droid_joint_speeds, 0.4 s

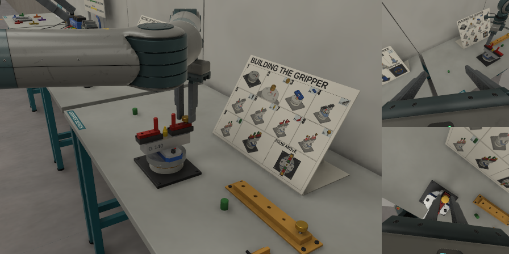R joints 89 30 -89 88 -91 90 32, 669 -152 953, 0 0 -100, 44 -90 0, 29. L joints 54 71 -7 144 -94 94 40, 481 332 1194, 71 -24 -66, -36 -93 -4, 128. Torso joints 700. Base. Camera 229 -941 1353, 45 78 -43, 87 -50 0

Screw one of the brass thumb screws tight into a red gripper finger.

[0.00, 0.01, -0.01, 0.01, 0.01, -0.01, -2.08, 0.77, -0.01, 0.00, 0.01, 0.01, -0.01, -0.01, 0.00, 0.00, 0.003, 0.000, 0.000, 0.000]
